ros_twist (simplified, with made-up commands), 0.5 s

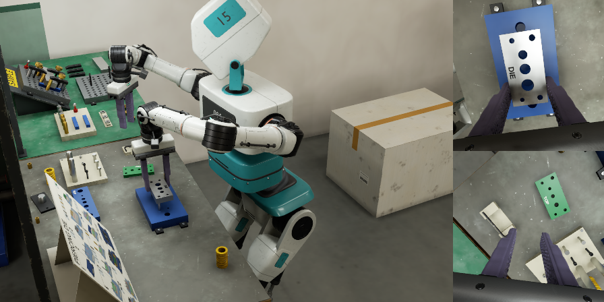R 350 -300 1018, 0 0 -100, 84 55 0, 40. L 396 12 934, 0 3 -100, 98 -20 0, 56. Base. Camera 1066 1481 1994, -47 -73 -51, -84 55 -2

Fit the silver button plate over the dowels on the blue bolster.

right_twist: {linear: {x: 0.000, y: 0.000, z: 0.000}, angular: {x: 0.00, y: 0.00, z: 0.00}}
right_gripper: {position: 0.040}
left_twist: {linear: {x: -0.004, y: -0.016, z: 0.001}, angular: {x: 0.02, y: -0.02, z: 0.00}}
left_gripper: {position: 0.046}
cmd_vel: {linear: {x: 0.000, y: 0.000}, angular: {z: 0.000}}
